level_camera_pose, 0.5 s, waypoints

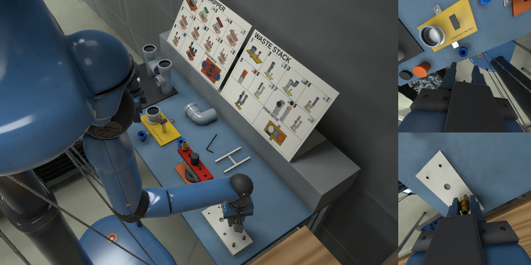R 120 1144 564, 0 100 0, 99 0 14, 26. L -240 1043 961, 0 100 0, -2 0 -100, 39. Base. Camera 1204, 0 77 64, 100 0 0
R530786391500600500599500514026 L440761490500600500498500400039 B500500500

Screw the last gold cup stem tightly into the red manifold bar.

R520769407500600500556500583000
